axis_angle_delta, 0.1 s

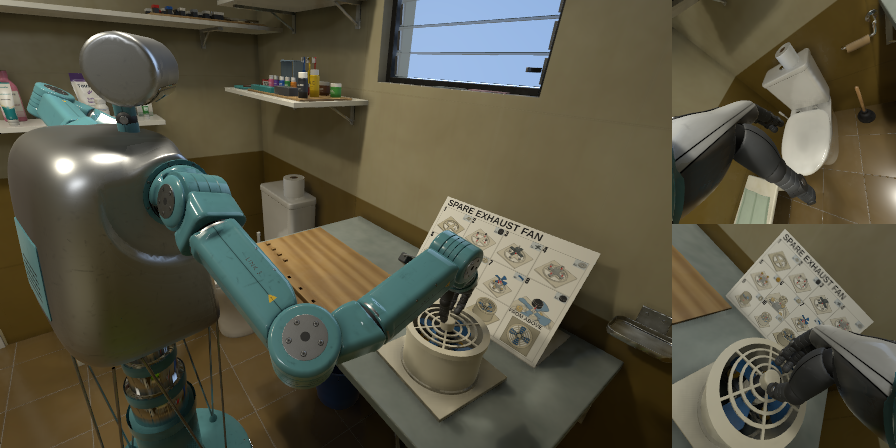R 418 -576 159, 3 6 -100, 100 -5 3, 28, tips 15 24 124, 24 67 126, 6 67 125. L 366 446 157, 0 0 -100, -91 -42 0, 96, tips 15 12 123, 21 -106 124, 4 -106 125. Base. Camera -194 -767 627, 69 59 -42, 66 -75 4

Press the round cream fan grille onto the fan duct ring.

right position: -1.3 1.8 3.0; rotation: 0.39 0.89 0.23 0.1; gripper: 5.5; thumb: 0.0 -1.5 0.0; index: 0.0 1.6 0.0; middle: 0.0 1.7 0.0
left position: 0.0 0.0 0.0
base: 0.0 0.0 0.0
